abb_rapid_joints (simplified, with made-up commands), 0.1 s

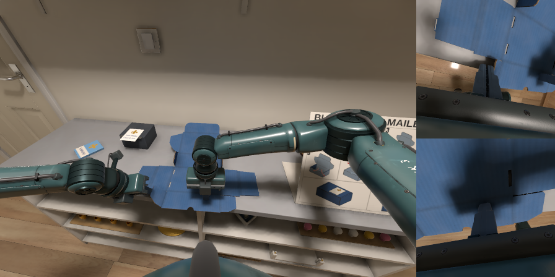R joints 88 14 -106 97 86 -74 86, 404 1 15, 0 0 -100, -4 -100 0, 0. L joints 96 65 -120 128 58 -44 75, 408 193 37, 38 -31 -87, -7 -95 30, 2. Torso joints 329. Base. Camera 114 -1 489, 79 -1 -62, -1 -100 0
T_ROB_R: MoveAbsJ [87.7,13.6,-105.8,96.7,86.0,-74.1,86.4], v10, fine, tool0;
T_ROB_R: g_MoveTo 0.0;
T_ROB_L: MoveAbsJ [95.7,64.9,-119.8,128.5,58.2,-44.4,75.1], v10, fine, tool0;
T_ROB_L: g_MoveTo 1.7;
Set_torso [329.1];
Set_base [0.0,0.0,0.0];

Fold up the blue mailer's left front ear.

T_ROB_R: MoveAbsJ [87.2,13.3,-106.0,96.3,85.5,-73.4,86.4], v30, fine, tool0;
T_ROB_R: g_MoveTo 0.3;
T_ROB_L: MoveAbsJ [94.9,57.0,-117.3,130.6,51.0,-53.1,85.0], v400, fine, tool0;
T_ROB_L: g_MoveTo 16.5;
Set_base [0.1,-0.1,0.0];
